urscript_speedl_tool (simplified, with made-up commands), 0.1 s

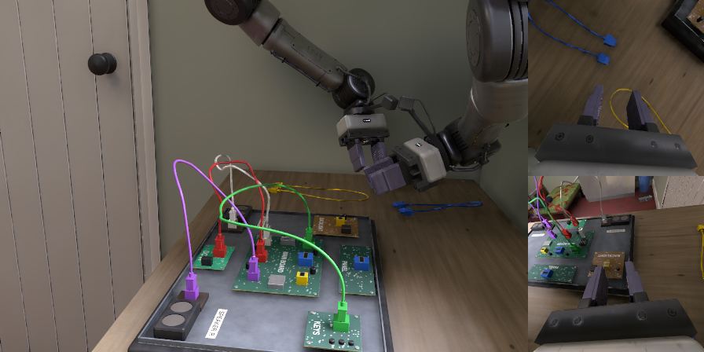R 194 243 836, -91 40 -4, -5 0 100, 30. L 227 268 1043, 16 84 -52, -95 0 -30, 39. Base. Camera 344, 0 27 96, 100 -1 0

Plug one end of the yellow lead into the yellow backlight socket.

right: speedl(in_tool([0.000, 0.000, 0.000, 0.00, 0.00, 0.00]), a=5)
right: rq_move(174)
left: speedl(in_tool([-0.004, -0.002, 0.004, -0.05, 0.00, 0.07]), a=5)
left: rq_move(149)
set_base([0.000, 0.000, 0.00])
